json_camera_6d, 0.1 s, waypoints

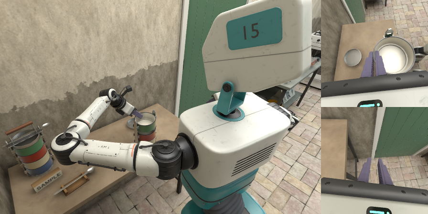R 338 -31 1247, -32 27 91, 89 -24 38, 22. L -118 47 1024, 45 38 81, 69 43 -58, 6. Base. Camera 831, 2 -82 -57
{"right": {"position": [0.338, -0.031, 1.247], "rotation": [-0.325, -0.931, 0.165, 0.891, -0.243, 0.383], "gripper": 0.022}, "left": {"position": [-0.118, 0.047, 1.024], "rotation": [0.569, -0.819, 0.069, 0.691, 0.431, -0.581], "gripper": 0.006}, "base": [0.000, 0.000, 0.000]}

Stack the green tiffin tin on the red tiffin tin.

{"right": {"position": [0.338, -0.031, 1.246], "rotation": [-0.324, -0.931, 0.165, 0.891, -0.242, 0.383], "gripper": 0.022}, "left": {"position": [-0.119, 0.058, 1.031], "rotation": [0.564, -0.822, 0.081, 0.694, 0.419, -0.585], "gripper": 0.000}, "base": [0.000, 0.000, 0.000]}
